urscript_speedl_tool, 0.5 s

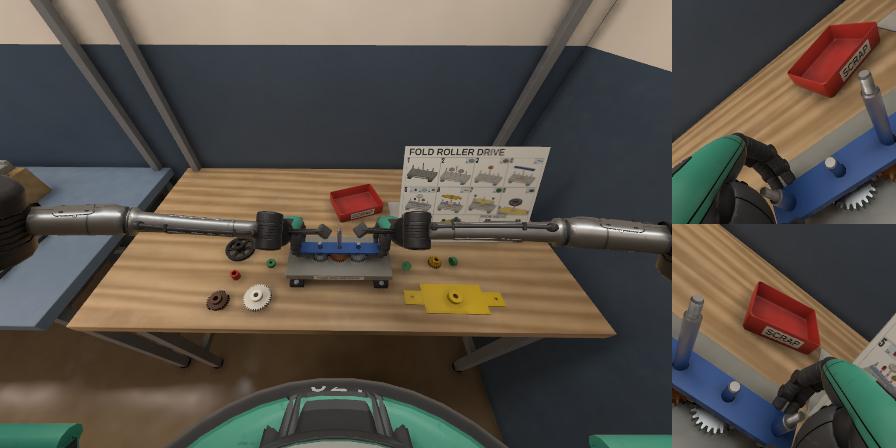R 125 517 373, -6 100 0, -1 0 100, 31, tips 15 22 124, 24 68 125, 6 67 125, -10 43 56, -22 42 51. L -105 517 375, 2 100 1, -1 1 -100, 31, tips 15 -23 124, 24 -69 125, 6 -70 125, -10 -43 56, -22 -42 51. Base. Head 0 47. Camera 604, 0 75 66, 100 0 0

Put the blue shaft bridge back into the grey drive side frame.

speedl(in_tool([0.001, 0.000, 0.008, 0.00, 0.00, 0.00]), a=5) # right
rq_move(167) # right
set_thumb([-0.002, -0.035, 0.008]) # right
set_index([0.002, 0.021, 0.004]) # right
set_middle([0.001, 0.020, 0.005]) # right
set_ring([0.000, 0.000, 0.000]) # right
set_little([0.000, 0.000, 0.000]) # right
speedl(in_tool([-0.001, 0.001, 0.006, 0.00, 0.00, 0.00]), a=5) # left
rq_move(167) # left
set_thumb([-0.004, 0.035, 0.007]) # left
set_index([0.003, -0.017, 0.003]) # left
set_middle([0.001, -0.021, 0.006]) # left
set_ring([0.000, 0.000, 0.000]) # left
set_little([0.000, 0.000, 0.000]) # left
set_base([0.000, 0.000, 0.000])
set_head([0.00, 0.00])
